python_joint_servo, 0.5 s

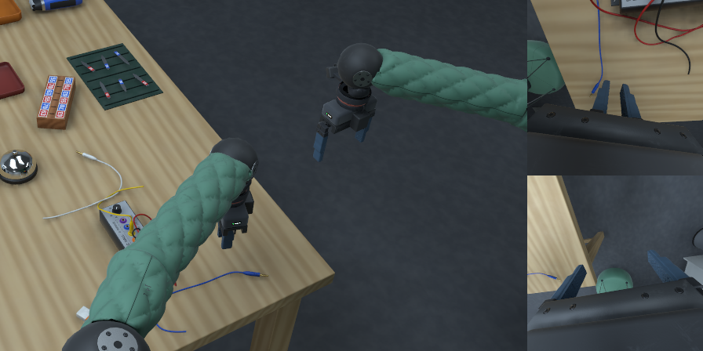R joints 98 41 -86 93 96 -99 53, 835 -203 161, 0 0 -100, 0 -100 0, 110. L joints 109 35 -109 98 105 -79 128, 806 109 82, 0 -2 -100, 93 -37 0, 20. Torso joints 466. Camera 83 742 1214, 51 -50 -70, -60 -79 12
right.servo_j([1.707, 0.721, -1.498, 1.630, 1.676, -1.722, 0.920])
right.gripper.move(0.110)
left.servo_j([1.901, 0.603, -1.904, 1.710, 1.826, -1.380, 2.234])
left.gripper.move(0.020)
torso.move(0.466)

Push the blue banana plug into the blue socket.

left.servo_j([1.773, 0.676, -1.779, 1.736, 2.013, -1.321, 1.970])
